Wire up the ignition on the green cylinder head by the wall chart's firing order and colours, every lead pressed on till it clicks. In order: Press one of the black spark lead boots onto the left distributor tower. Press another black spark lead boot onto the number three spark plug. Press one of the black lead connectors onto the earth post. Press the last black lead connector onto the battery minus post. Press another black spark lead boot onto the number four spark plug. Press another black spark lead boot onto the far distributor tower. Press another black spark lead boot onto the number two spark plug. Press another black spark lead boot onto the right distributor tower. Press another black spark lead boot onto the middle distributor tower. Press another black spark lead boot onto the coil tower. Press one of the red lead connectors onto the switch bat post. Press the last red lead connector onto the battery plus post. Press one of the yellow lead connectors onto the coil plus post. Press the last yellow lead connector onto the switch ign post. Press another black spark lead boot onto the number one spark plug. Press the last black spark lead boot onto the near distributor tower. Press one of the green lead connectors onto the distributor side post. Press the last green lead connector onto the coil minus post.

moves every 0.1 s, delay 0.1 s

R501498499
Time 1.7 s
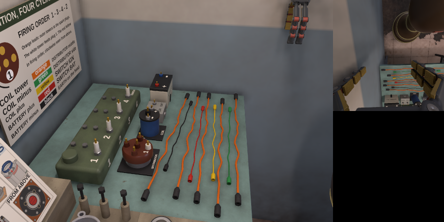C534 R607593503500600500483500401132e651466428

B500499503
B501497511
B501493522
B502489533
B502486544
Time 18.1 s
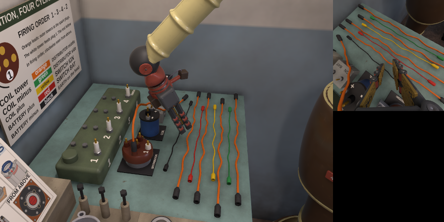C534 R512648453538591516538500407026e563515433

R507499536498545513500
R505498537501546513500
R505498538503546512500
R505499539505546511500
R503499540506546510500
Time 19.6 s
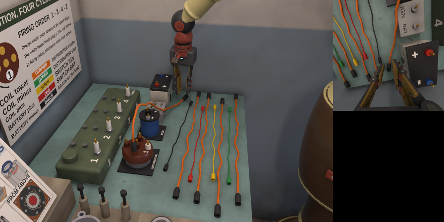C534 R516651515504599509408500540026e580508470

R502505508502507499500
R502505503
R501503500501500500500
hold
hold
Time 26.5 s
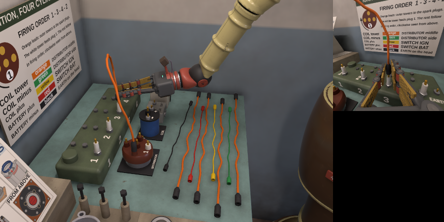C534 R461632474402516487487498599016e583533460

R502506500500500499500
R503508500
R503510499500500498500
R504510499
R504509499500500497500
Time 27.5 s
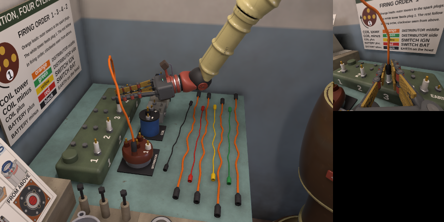C534 R461635474402517487486498599016e582536460

hold
hold
R501497500
R502499500500500500510
R502500500500500500506
hold
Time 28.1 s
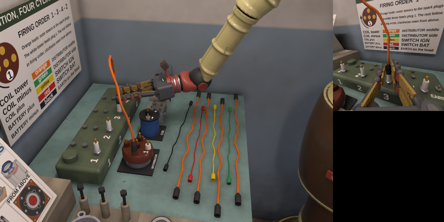C534 R461635474402516487486498599016e582536460

hold
hold
hold
R502497500
R507495500
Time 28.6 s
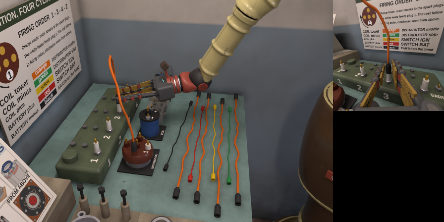C534 R461636474402516487486498599022e582537460

R513493500
R518493498500497498500
R519494493501492496500
R520497483502483492500
R520500472504474487500
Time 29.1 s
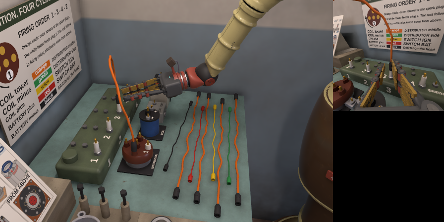C534 R468633472404521479479498598022e586532461

R521502466507466484500
R522504463510461482500
R524507465513459483500
R525507468516458485500
R525508472518457487500
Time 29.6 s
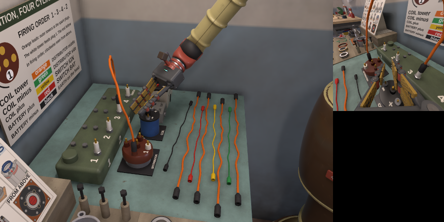C534 R479636454443551435424498565022e582523466

R524508475520456490500
R523509478521455493500
R521508481521455497500
R519508485520454500500
R518508487519453503500
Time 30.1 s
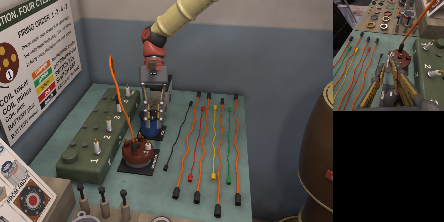C534 R490641442504579439400499491022e569524459

R516507489517453506500
R515507489515453509500
R513506491513453511500
R511505491511452512500
R508505491508452513500
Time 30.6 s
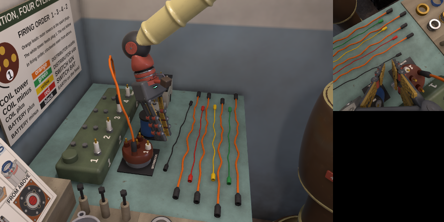C534 R497646436527594479441499419022e565522442

R507505491505452513500
R506504491502451512500
R504503490500451511500
R503502489499452510500
R502502488497452509500
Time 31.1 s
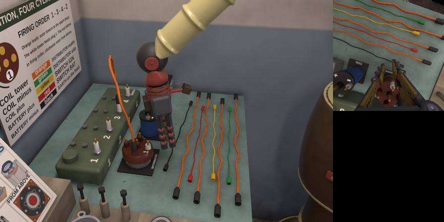C534 R500649431512599502526499403022e572514430

R502501487496452507500
R502501487495454506500
R501501487495460504500
R501501489496467503500
R502502491497475502500
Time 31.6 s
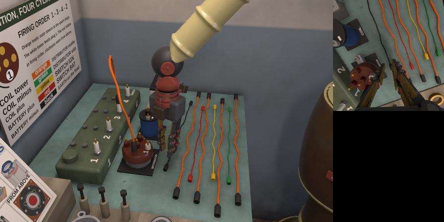C534 R500651424499600498590500457022e578510427

R502503494497482501500
R501504496498489500500
R501505499
R501504500
hold
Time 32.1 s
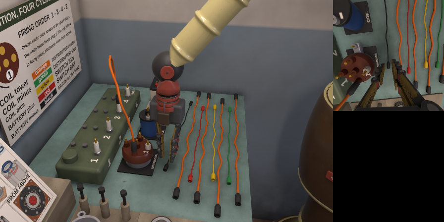C534 R500654422500600495597499474022e577512427

R501499500
hold
Re488492498
Re488491498
hold
hold
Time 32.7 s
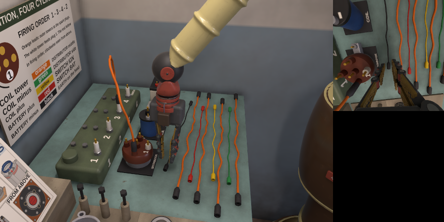C534 R500655423499600495596499474022e575511427

R502502499500500501500
R502509498
R501514498
R500514499
R501512500
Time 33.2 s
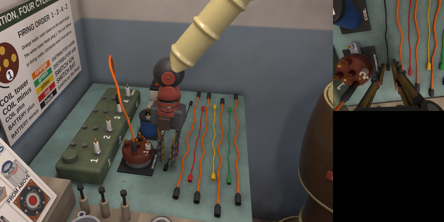C534 R500658422499600495596500474022e574513427

R501507500
R501502500
hold
R502499499500500500486
hold
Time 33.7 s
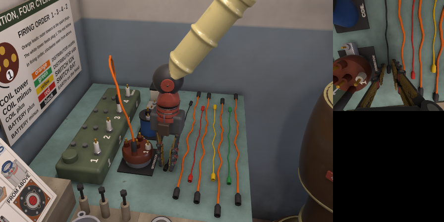C534 R500662422499600495596500474022e572516427

hold
R501499500
hold
hold
hold
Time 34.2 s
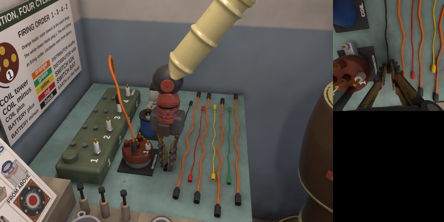C534 R500663422499600495596499474012e572516427

hold
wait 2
R502493500
R502488501501500500500
R501483506504497500500
R500480513509493498500
